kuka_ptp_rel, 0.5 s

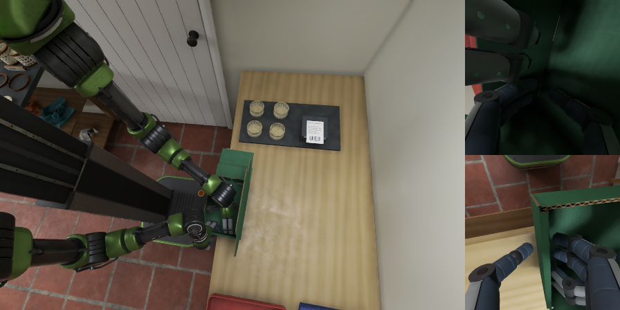R joints -25 -12 102 -31 -96 -62, 395 -126 857, 18 16 -97, 1 99 17, 27, tips 0 -22 145, 12 22 146, -12 22 146. L joints -30 6 74 5 -76 -52, 453 -95 825, 12 -71 -69, -11 68 -72, 16, tips 0 15 143, 12 -15 145, -12 -21 146. Torso joints 752. Base. Camera 565 -126 1881, -13 33 -93, 99 15 -9

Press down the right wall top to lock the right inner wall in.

R: PTP_REL {A1 15.77, A2 -1.64, A3 6.12, A4 25.81, A5 4.18, A6 -15.69}
R: GRIP(28.4)
L: GRIP(61.2)
L: SET_thumb({thumb_x 0.0, thumb_y 7.8, thumb_z -0.3})
L: SET_index({index_x 0.0, index_y -6.0, index_z 1.6})
